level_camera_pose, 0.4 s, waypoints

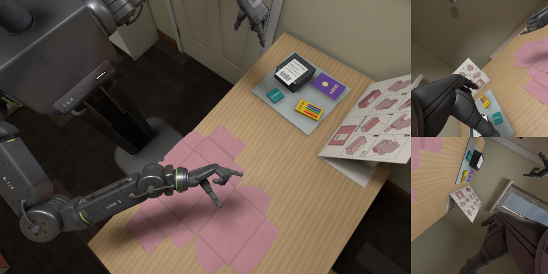R 14 612 83, 79 26 -55, 59 -7 81, 61, tips 13 -11 103, 13 89 104, 5 37 63, -8 34 55, -18 33 50. L 85 504 497, 0 100 0, -74 0 68, 61, tips 13 11 103, 13 -89 104, 5 -37 63, -8 -34 56, -18 -33 50. Base. Camera 1669, -8 93 35, 100 8 0
R503653271579526445559493581061t500500500i500500500m500500500r500500500l500500500 L521626374500600500426500568061t500500500i500500500m500500500r500500500l500500500 B500500500

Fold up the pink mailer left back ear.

R465698273515597484595490531061i501500500r500500501 Lm500501501
